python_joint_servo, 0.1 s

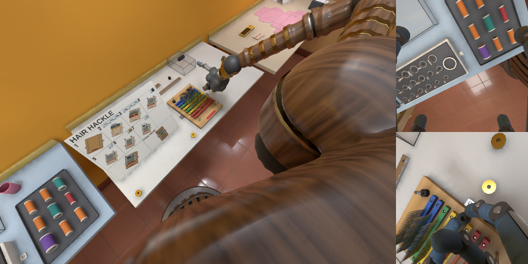R joints 77 105 -128 122 42 -33 -108, 617 -482 96, 51 -1 -86, -86 -2 -51, 103, tips 0 -148 155, 18 2 180, 0 -26 114, -17 0 180. L joints 104 90 -76 118 97 -102 135, 413 620 336, 0 0 -100, 50 -87 0, 195, tips 0 110 179, 110 0 179, 0 -110 179, -110 0 179. Torso joints 341. Base. Camera 88 -36 767, 40 -27 -88, -56 -83 0
right.servo_j([1.342, 1.832, -2.238, 2.126, 0.742, -0.572, -1.877])
right.gripper.move(0.103)
right.move_thumb(0.000, -0.148, 0.155)
right.move_index(0.018, 0.002, 0.180)
right.move_middle(0.000, -0.026, 0.114)
right.move_ring(-0.017, 0.000, 0.180)
left.servo_j([1.819, 1.575, -1.333, 2.065, 1.692, -1.773, 2.352])
left.gripper.move(0.195)
left.move_thumb(0.000, 0.110, 0.179)
left.move_index(0.110, 0.000, 0.179)
left.move_middle(0.000, -0.110, 0.179)
left.move_ring(-0.110, 0.000, 0.179)
torso.move(0.341)
base.move(0.000, 0.000, 0.000)

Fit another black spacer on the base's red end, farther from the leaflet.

right.servo_j([1.441, 1.874, -2.275, 2.191, 0.737, -0.461, -2.025])
right.gripper.move(0.102)
right.move_thumb(0.000, -0.150, 0.152)
right.move_index(0.012, 0.002, 0.176)
right.move_middle(0.000, -0.026, 0.113)
right.move_ring(-0.010, 0.000, 0.176)
left.servo_j([1.818, 1.578, -1.330, 2.064, 1.694, -1.775, 2.353])
torso.move(0.339)
